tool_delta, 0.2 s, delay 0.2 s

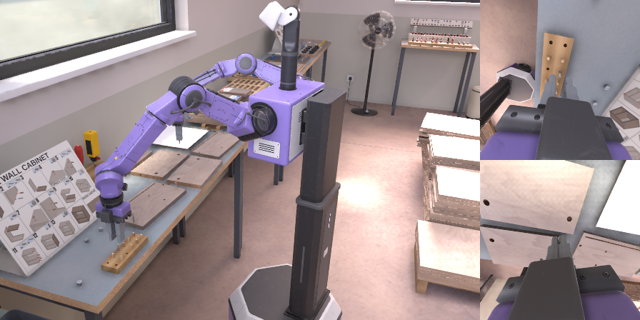R -275 743 1851, 0 100 0, -5 0 100, 5. L -378 783 1111, 0 100 0, -95 0 32, 19. Base. Camera 1663, 0 42 91, 100 -1 0

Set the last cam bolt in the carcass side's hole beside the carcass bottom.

R500500500500500500496 L499500514500501499500 B500500500
